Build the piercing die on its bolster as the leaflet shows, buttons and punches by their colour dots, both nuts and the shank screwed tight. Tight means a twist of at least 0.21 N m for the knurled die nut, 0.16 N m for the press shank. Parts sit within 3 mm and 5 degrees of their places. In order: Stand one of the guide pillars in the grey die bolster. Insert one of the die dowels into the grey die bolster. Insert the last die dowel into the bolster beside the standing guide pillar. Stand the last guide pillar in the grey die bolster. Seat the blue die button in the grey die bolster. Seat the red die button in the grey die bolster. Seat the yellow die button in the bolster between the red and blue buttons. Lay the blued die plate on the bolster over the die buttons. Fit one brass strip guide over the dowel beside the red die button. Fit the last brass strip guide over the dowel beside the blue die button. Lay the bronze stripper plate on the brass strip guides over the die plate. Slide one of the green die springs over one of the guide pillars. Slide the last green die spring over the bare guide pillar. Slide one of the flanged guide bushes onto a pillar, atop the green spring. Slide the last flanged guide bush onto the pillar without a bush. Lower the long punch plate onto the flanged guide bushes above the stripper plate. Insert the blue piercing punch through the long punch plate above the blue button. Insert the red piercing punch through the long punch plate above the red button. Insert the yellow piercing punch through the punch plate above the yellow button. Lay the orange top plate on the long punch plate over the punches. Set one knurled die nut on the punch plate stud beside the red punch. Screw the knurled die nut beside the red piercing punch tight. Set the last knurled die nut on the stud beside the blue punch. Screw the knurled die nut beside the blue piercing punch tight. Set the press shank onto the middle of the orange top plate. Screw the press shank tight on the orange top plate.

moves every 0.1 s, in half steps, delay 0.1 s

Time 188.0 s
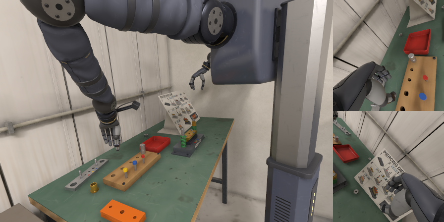C512 R550523525500600501402500521039t515520624i521574625m504574626r488575622l472576609e652471508 L439566400500600500531500405036t515479624i521427625m504427625r487427621l472424610e455464318

L471532453500506500500
L481520472
L484512480498502502500
L484508480e486482519
L487510483500502500500e482476529
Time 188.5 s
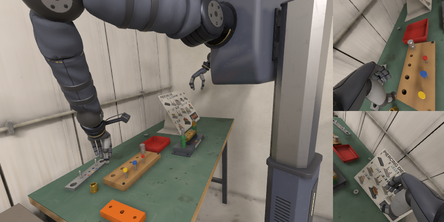C512 R550523525500600501402500521039t515520624i521574625m504574626r488575622l472576609e652471508 L433572390499600500527500404036t515479624i521427625m504427625r487427621l472424610e455462319

L493514484500504498500e484486527
L491514484e490496516
L489512483
L490512481500502500500
L482520468500504500500
